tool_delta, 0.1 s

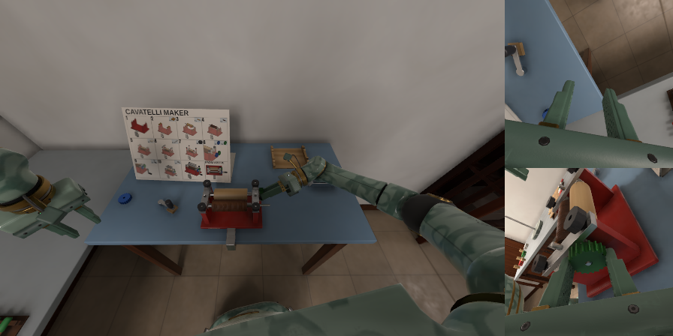R 41 509 334, -90 33 -28, -1 63 77, 39. L -406 394 168, 1 100 1, -66 1 -75, 36. Base. Camera 592, 0 74 67, 100 0 0

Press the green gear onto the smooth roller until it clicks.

R504500510499500500463 L499501501500500500500 B500500500
